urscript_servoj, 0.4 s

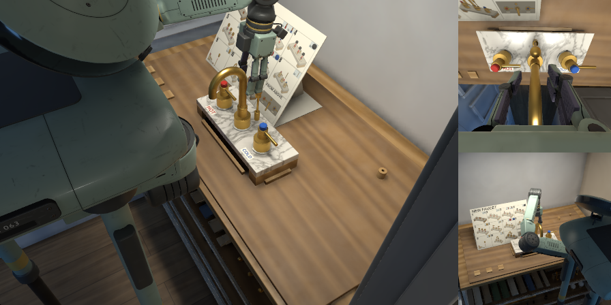R joints -90 112 65 112 55 110 -32, 536 179 213, -15 0 -99, 1 -100 0, 49. Torso joints 614. Base. Camera 80 -518 838, 34 59 -73, 87 -50 0
servoj([-1.5744, 1.9548, 1.1403, 1.9609, 0.9614, 1.9150, -0.5666])
rq_move(151)
set_torso([0.614])
set_base([0.000, 0.000, 0.0000])

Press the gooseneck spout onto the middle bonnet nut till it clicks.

servoj([-1.4249, 1.9699, 1.1322, 1.8006, 0.9743, 1.9937, -0.5879])
rq_move(123)
set_base([0.000, 0.000, -0.0001])
